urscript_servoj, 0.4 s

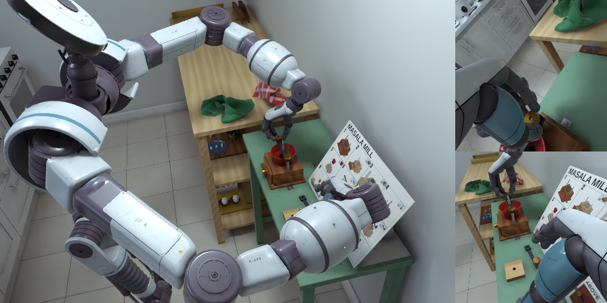R joints 79 37 -74 76 120 -74 -31, 677 -88 192, -54 19 -82, 34 94 0, 119, tips 21 -14 152, 30 130 154, 6 130 154. L joints 103 48 -112 92 106 -99 -156, 592 332 152, 2 -4 -100, 95 -30 4, 17, tips 22 -39 153, 34 -76 154, 9 -77 154. Torso joints 542. Base. Camera 516 -917 1111, -8 77 -63, 99 2 -11
servoj([1.3771, 0.6540, -1.2835, 1.3183, 2.0868, -1.2901, -0.5431]) # right
rq_move(0) # right
set_thumb([0.021, -0.014, 0.152]) # right
set_index([0.030, 0.130, 0.154]) # right
set_middle([0.006, 0.130, 0.154]) # right
servoj([1.7978, 0.8415, -1.9468, 1.6094, 1.8427, -1.7364, -2.7240]) # left
rq_move(218) # left
set_thumb([0.022, -0.039, 0.153]) # left
set_index([0.034, -0.076, 0.154]) # left
set_middle([0.009, -0.077, 0.154]) # left
set_torso([0.542])
set_base([0.000, 0.000, 0.0000])

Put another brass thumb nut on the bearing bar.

servoj([1.3766, 0.6546, -1.2836, 1.3203, 2.0866, -1.2892, -0.5422]) # right
set_middle([0.006, 0.130, 0.155]) # right
servoj([1.7828, 0.8603, -1.9183, 1.5827, 1.9176, -1.7180, -2.5980]) # left
rq_move(216) # left
set_thumb([0.022, -0.038, 0.152]) # left
set_index([0.034, -0.077, 0.154]) # left
set_middle([0.009, -0.078, 0.154]) # left
set_base([0.000, 0.000, 0.0004])
